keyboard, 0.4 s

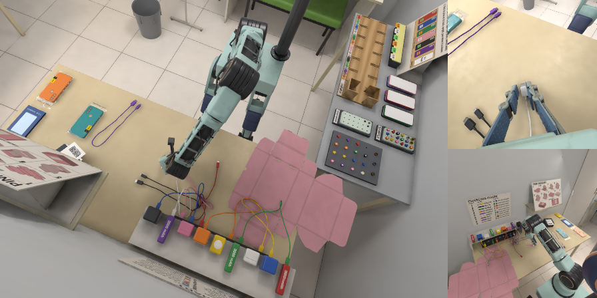R -136 1070 390, -23 86 45, 89 0 45, 22. Base. Camera 1105, 9 92 38, 100 -10 0

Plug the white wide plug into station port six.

> f5
